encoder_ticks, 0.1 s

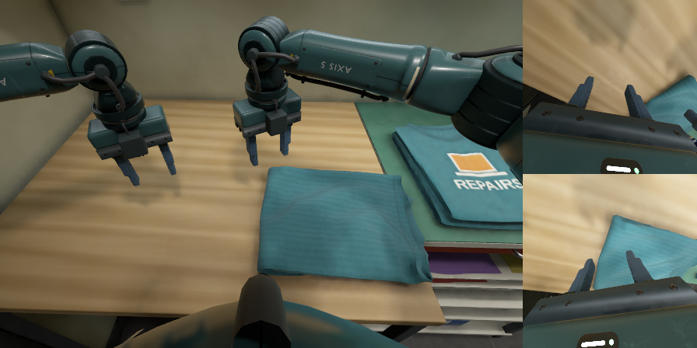R joints 92 11 -89 77 -90 95 41, 500 -16 932, 0 -5 -100, 41 -91 5, 57. L joints 101 49 -101 107 -83 83 79, 447 203 932, 1 -4 -100, 37 -93 5, 57. Torso joints 346. Base. Head 0 46. Camera 110 0 1275, 70 0 -72, 0 -100 0
3089,2177,1039,2922,1022,3124,2517,57,3197,2610,904,3266,1103,2996,2941,57,346,0,0,2048,2047,2570

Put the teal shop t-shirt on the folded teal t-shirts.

3085,2170,1029,2893,1011,3122,2549,57,3183,2579,912,3313,1098,2978,2951,57,346,0,0,2048,2048,2572
